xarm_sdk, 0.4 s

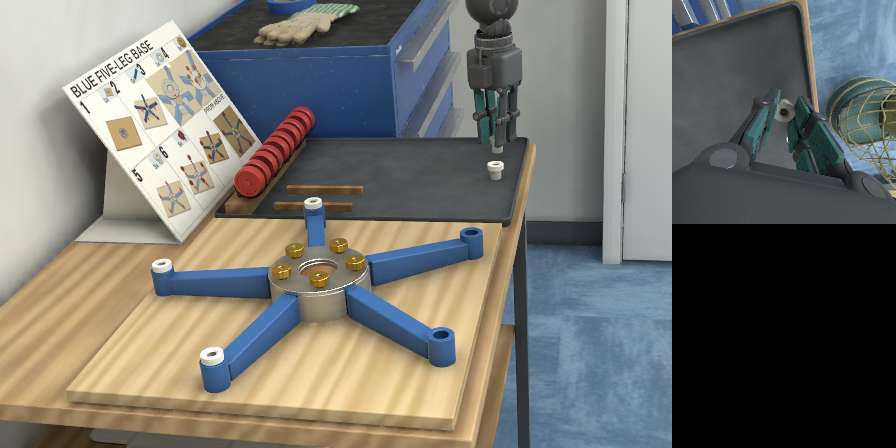R 509 -562 67, 0 0 -100, -81 59 0, 22. Base. Camera 481 1058 657, 18 -89 -42, -98 -15 -10
arm.set_servo_cartesian([509.0, -561.9, 66.7, 179.7, 0.0, -125.9])
arm.set_gripper_position(166)
base.move(0.0, 0.0, 0.0)

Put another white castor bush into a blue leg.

arm.set_servo_cartesian([519.0, -456.2, 104.5, 179.9, -0.2, -123.6])
arm.set_gripper_position(0)
